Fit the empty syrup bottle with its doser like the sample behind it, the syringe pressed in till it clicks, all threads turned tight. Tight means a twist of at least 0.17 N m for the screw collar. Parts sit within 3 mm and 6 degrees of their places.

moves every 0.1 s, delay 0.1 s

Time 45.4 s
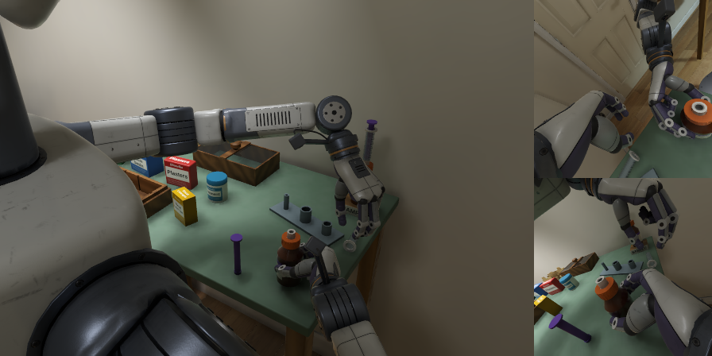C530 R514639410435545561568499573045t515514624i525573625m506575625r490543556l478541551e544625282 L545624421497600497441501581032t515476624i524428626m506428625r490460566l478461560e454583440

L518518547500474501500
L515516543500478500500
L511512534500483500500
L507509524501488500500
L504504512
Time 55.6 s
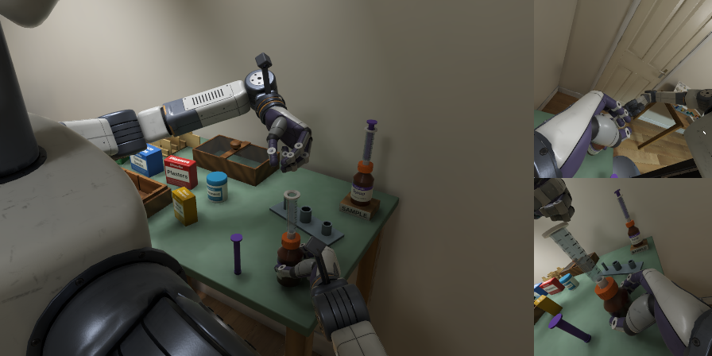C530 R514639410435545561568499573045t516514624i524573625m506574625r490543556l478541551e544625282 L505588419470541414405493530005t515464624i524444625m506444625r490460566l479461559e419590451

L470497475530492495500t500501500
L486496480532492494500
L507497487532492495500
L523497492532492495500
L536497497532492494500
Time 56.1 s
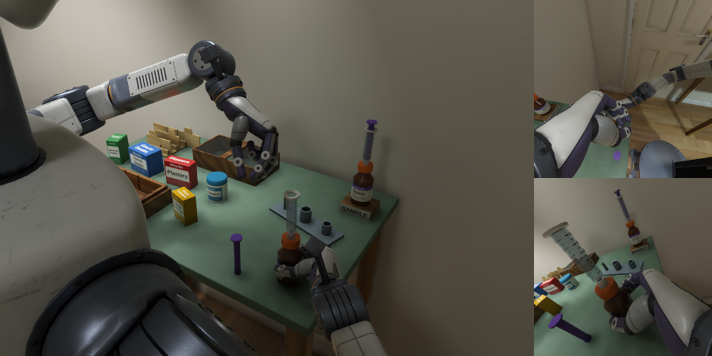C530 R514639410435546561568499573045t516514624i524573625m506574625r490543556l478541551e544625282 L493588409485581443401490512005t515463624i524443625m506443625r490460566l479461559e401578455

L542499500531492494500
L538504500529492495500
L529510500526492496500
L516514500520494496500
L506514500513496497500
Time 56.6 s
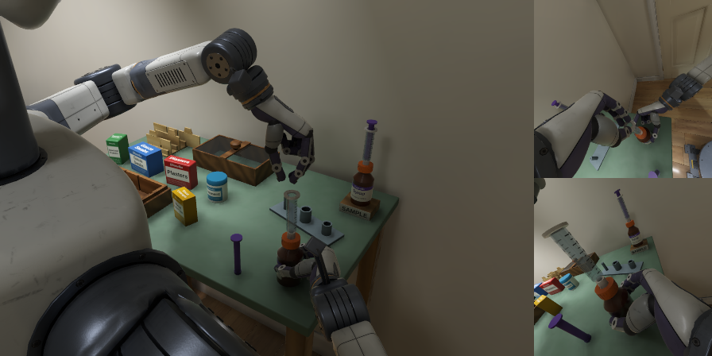C530 R514639410435545561568499573045t516514624i524573625m506574625r490543556l478541551e544625282 L511590410497599488400497495005t515463624i524443625m506443625r490460566l479461559e420568455

L501509500
L500504500503500500500
L500501500501500500500
hold
hold
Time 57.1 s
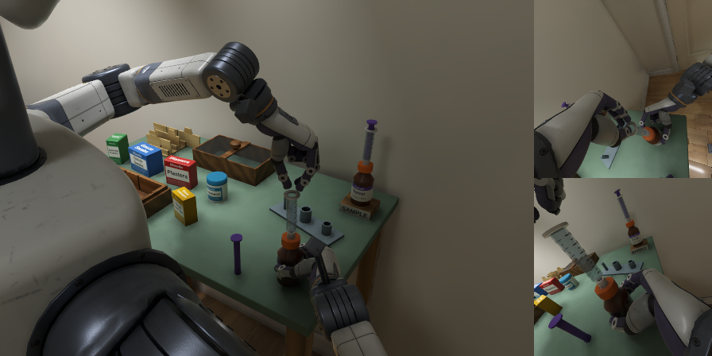C530 R514639410435546561568499573045t516514624i524573625m506574625r490543556l478541551e544625282 L513593410500600501400500491005t515463624i524443625m506443625r490460566l479461559e423567455

hold
L499505501
L498509501499500501500
L498512501
L499511501
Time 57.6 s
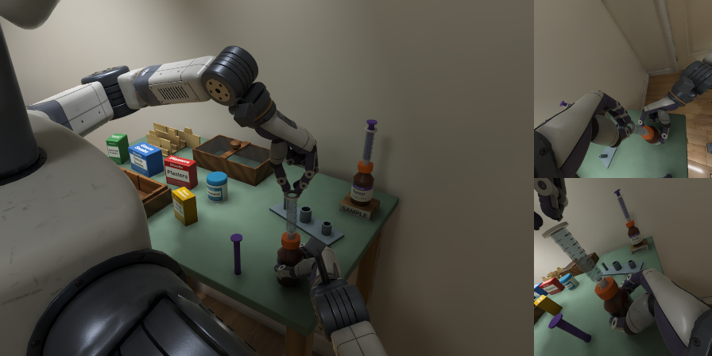C530 R514639410435546561568499573045t516514624i524573625m506574625r490543556l478541551e544625282 L512595410500600500400500491005t515463624i524443625m506443625r490460566l479461559e422568455

L500510501
L499513501
L499516502
L499519502
L500519502i501497501
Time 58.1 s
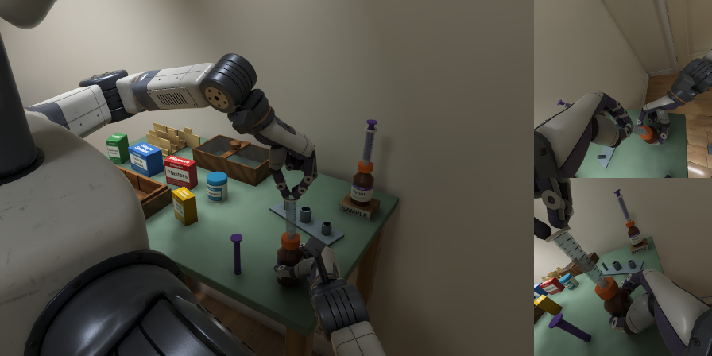C530 R513639410435546561568499573045t516514624i524573625m506574625r490543556l478541551e544625282 L512598410501600500400501491004t515463624i523445625m506444625r490460566l479461559e421570455

L500521502e496506501
L500522502t499501501m500498501
L500521503i501496502
L500516502t500498500i500499501m500501500
L501510502t500493498i499502499m500503499r500499498l500499498
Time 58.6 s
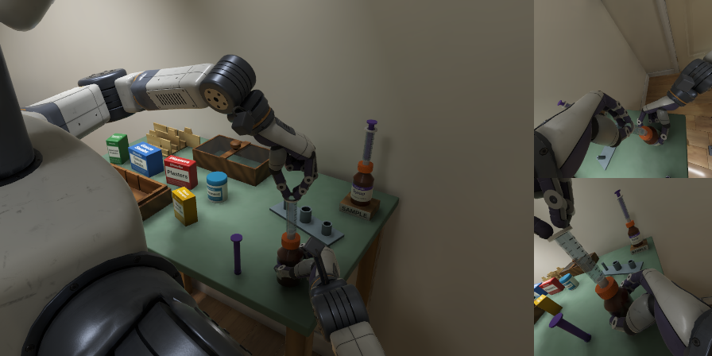C530 R513639410435546561568499573045t516515624i524574625m506575625r490543556l478541551e544625282 L512598410502600500400502491004t516462624i524444625m506443625r490460566l479461559e421570455

L501503502t500491497i499504499m500505498r500500497l501500497
L501495502t500493498i500503499m500503499l501500497
L500489501t500499500i500501500m499500500r500500497l501500497
L500485500t500507502i501497501m500496502r500500502l500500502
Lr500500502l500500502
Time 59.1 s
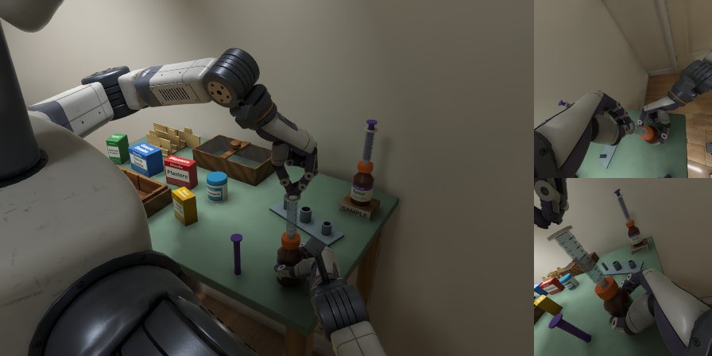C530 R513639410435545561568499573045t516514624i524573625m506575625r490543556l478541551e544625282 L512595410500600500400499491000t515458623i523446624m506446624r490460562l479461556e422568455

L501496500r500499503
Lr500500502l500500502
hold
hold
L494500501500504500500t500512500i500488500m500488500
L487501503500508500500t500515500i500484500m500485500
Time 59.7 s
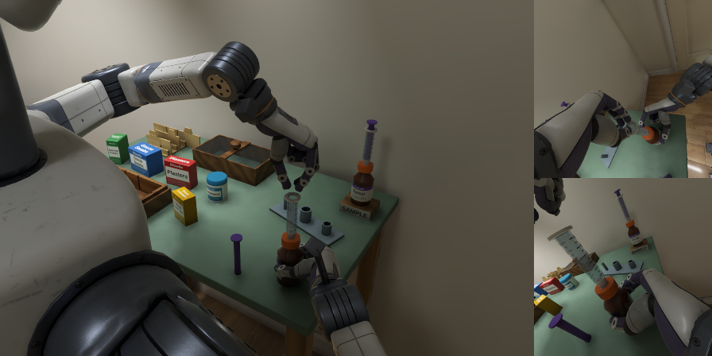C530 R513639410435546561568499573045t516514624i524573625m506575625r490543556l478541551e544625282 L512593410500600500400499491006t515464624i524443625m506443625r490460566l479461560e423567455

Rt498522496i498489498 L475501505500514499500
L467501506500520499500
L458503507500525500500
L455508507500527501500
L460522506500525500500
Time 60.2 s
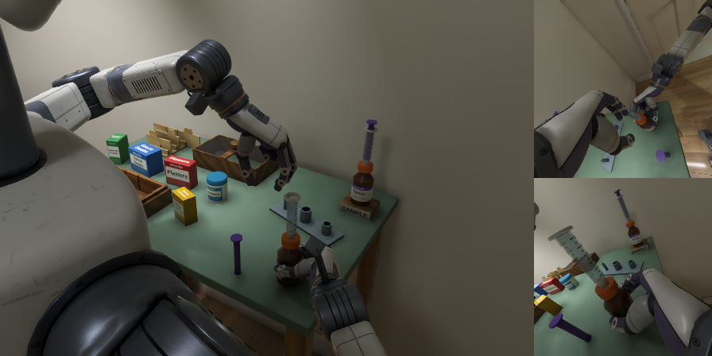C530 R513639410435545561568499573045t516514624i524574625m506575625r490543556l478541551e544625282 L497594413500600500402500522036t515478624i524428625m506428625r490460566l479461560e407570456

L469536505500521500500e459514494
L481549504500515500500e472516493
L490551503500510501500
L497544501
L499532500500502500500
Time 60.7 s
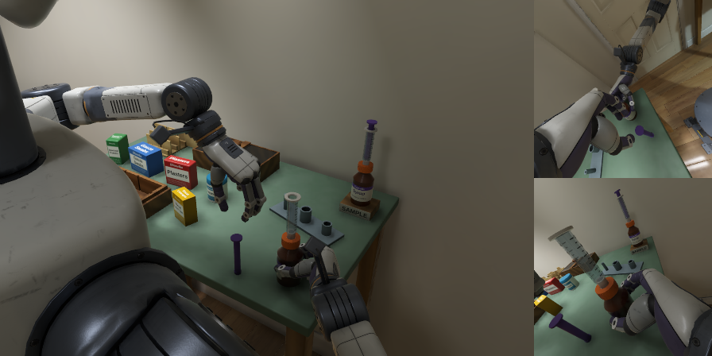C530 R513639410435545561568499573045t515514624i524574625m506575625r490543556l478541551e544625282 L486613414500600500412500548036t515479624i524427625m506428625r490460566l479461560e390577454

L500517500
hold
hold
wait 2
L500509500
L500517500
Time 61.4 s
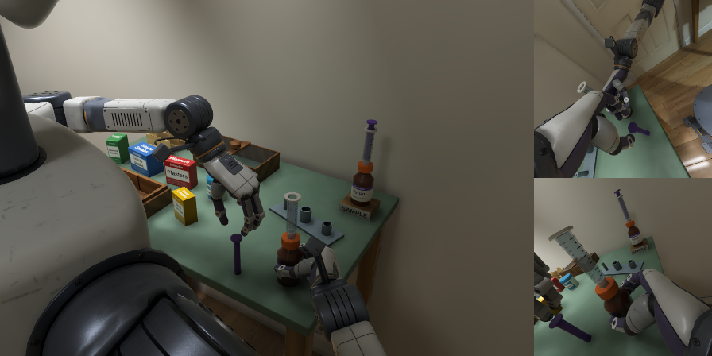C530 R513639410435545561568499573045t515514624i524574625m506575625r490543556l478541551e544625282 L486619414500600500413500549036t515479624i524427625m506428625r490460566l479461560e388580453

L500522500
L500520501t500494500i500506500m500506500
L500519500t500488500i500512500m500512500
L500516500t500488500i500512500m500512500
L500510500t500499500i499501500m500501500
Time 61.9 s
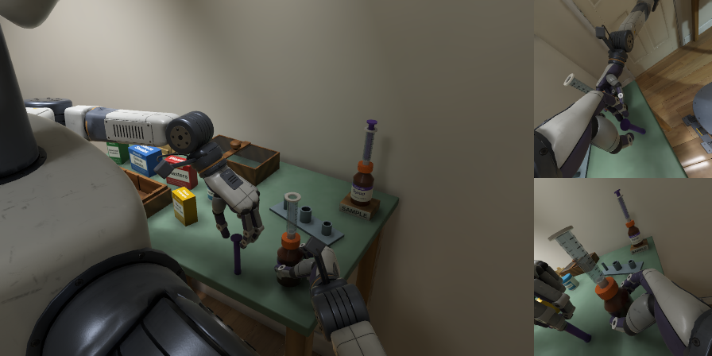C530 R513639410435545561568499573045t515514624i524574625m506575625r490543556l478541551e544625282 L486628414500600500413500549026t515474624i524433626m506433626r490460566l479461560e387583452

L500504501t500495498i499503499m500503498r500500499l500500499
Lt500500499i500502500m500502500r500499500l500499500
Lt500494499i500506499m500506499r500500499l500500499
Lt501491498i499506499m500506499r500500497l501500497
Lt501488497i499506498m499506497l501500497
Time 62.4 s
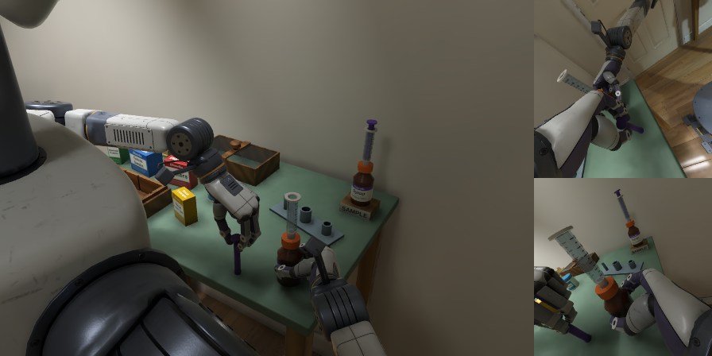C530 R513639410435545561568499573045t515514624i524574625m506575625r490543556l478541551e544625282 L486631414500600500413500549011t515466623i524440625m506441625r490460566l479461559e387584452

Lt500503501i500499500m500499500r500500501l500500501
L500501500t500499500i500502500m500501500r500500501l500500502
Lt500494498i499505498m500503499r500499498l500499499
Lt501490496i499506498m500505498r500500497l501500497
Lt501489496i499507498m500505498r500500497l501500497
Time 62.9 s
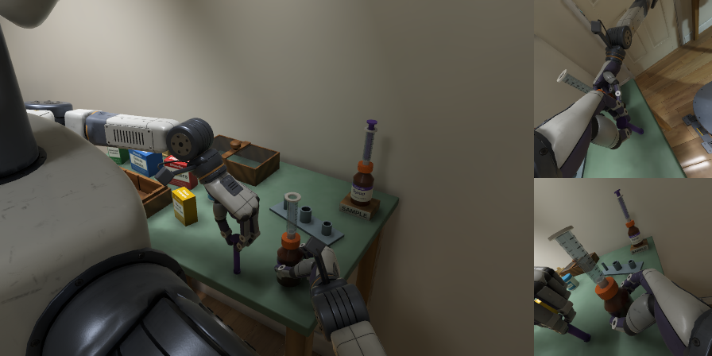C530 R513639410435545561568499573045t515514624i524574625m506575625r490543556l478541551e544625282 L485631414500600500413500549006t515464623i523442625m506444624r490460564l479461558e387584452

Lt501490497r500500497l500500498
Ll500500498
L501498500r500500497l500499498
L501493500r500499497l500499498
L501481500
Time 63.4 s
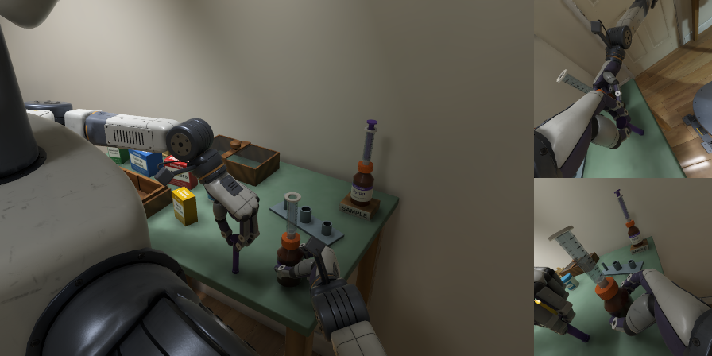C530 R513639410435545561568499573045t515514624i524574625m506575625r490543556l478541551e544625282 L485631414500600500413500549004t515463623i524443625m506444624r491460560l479460554e387584452

L500467500
L500454500r499499498l500499498
L500447500e505477506
L500444500
L500444501
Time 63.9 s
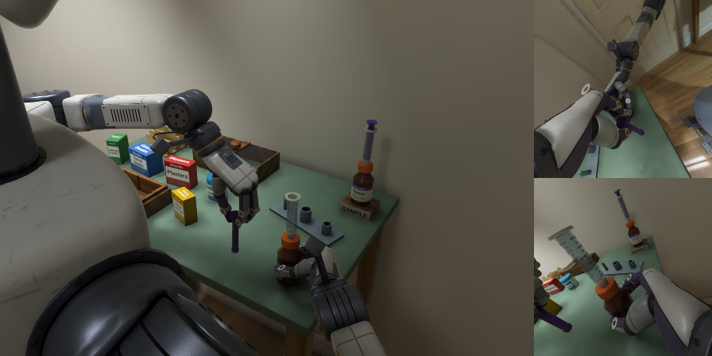C530 R513639410435545561568499573045t515514624i524574625m506575625r490543556l478541551e544625282 L486614414501600500413500549004t515463623i524443625m506444624r490458556l478459551e389578453

L504444500
L510446499
L520450497499500499500
L532459495
L542470494499500498500
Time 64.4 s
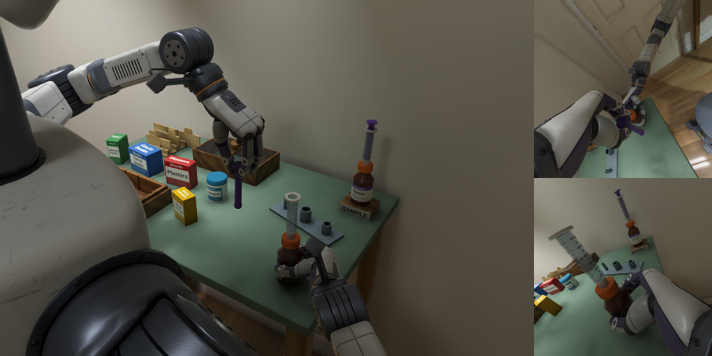C530 R513639410435545561568499573045t515514624i524574625m506575625r490543556l478541551e544625282 L489587414501600500413501549004t515463623i524443625m506444624r490458556l478458551e398568456

L549482493500500497500e548488500
L546491494500500497500
L536497495500500497500
L523500497
hold
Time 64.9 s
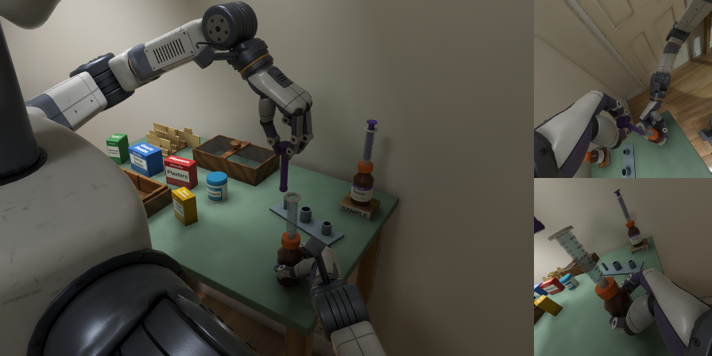C530 R513639410435545561568499573045t515514624i524574625m506575625r490543556l478541551e544625282 L510578411505600499413504549004t515463623i524443625m506444624r490458556l478458551e419563456

L503501500500500499500
L500500501
hold
Lm499503499r500499500
hold
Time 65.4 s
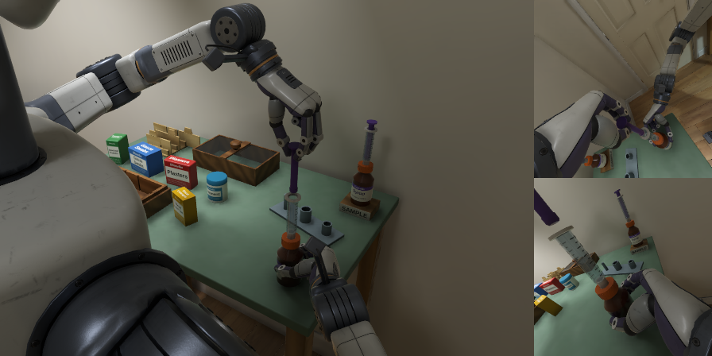C530 R513639410435545561568499573045t515514624i524574625m506575625r490543556l478541551e544625282 L512578410506600499413506549004t515463623i524443625m506444624r490458556l478458551e421563455

hold
L500503501498500500500t502489497i498508497m500504499
L500505502497500500500
L500507503497500500500
L500507502498500500500t502490497i499507498m500503499
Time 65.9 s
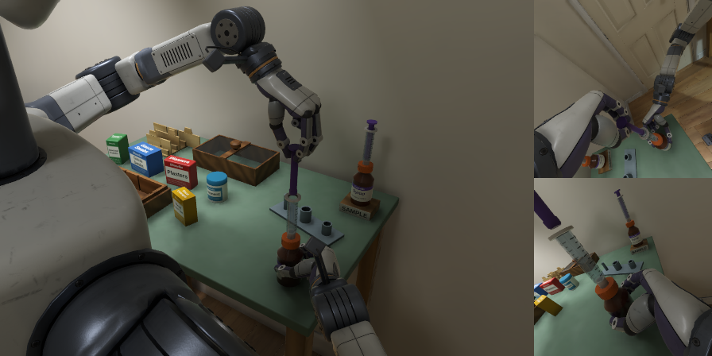C530 R513639410435545561568499573045t515514624i524574625m506575625r490543556l478541551e544625282 L512579411506600497413507549004t515463623i523443625m506445625r490457556l478458551e421565455

L500507500t501493497i499506498m500502499
L500506500t501495498i499505498m500501499
Lt501496499i499504499m500501500
Li499504498r500500501l500500501
Lt501491498i499506498m500502500
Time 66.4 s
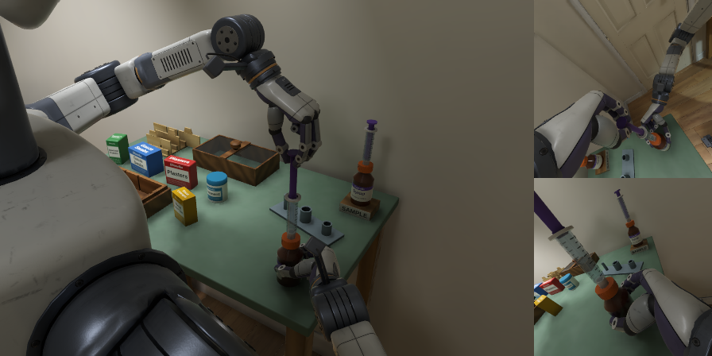C530 R513639410435545561568499573045t515514624i524574625m506575625r490543556l478541551e544625282 L512582411506600496413507549005t515464623i524443625m506445625r490457556l478458551e420567456

Lt501492497m500502499
Lt501494498i499505498m500501499r500499499
Lt501496499i499504499
Lt500497499m501500500r499500500l501500500
Lt501494498i499505498m500501500r500500501
Li499505498
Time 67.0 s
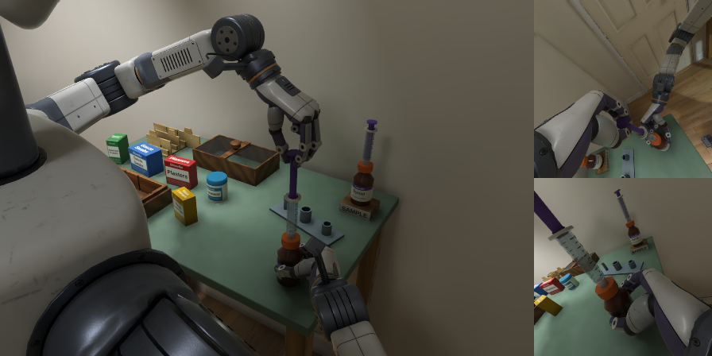C530 R513639410435545561568499573045t515514624i524574625m506575625r490543556l478541551e544625282 L512582411506600496413507549006t515464624i524443625m506444625r490457556l478458552e420567456

L501505500t501495499
L501513500t501494498r500500499
L500521500501500500500t501493498m500502499
L500527500l500500499
L500527499501500500500t501494498
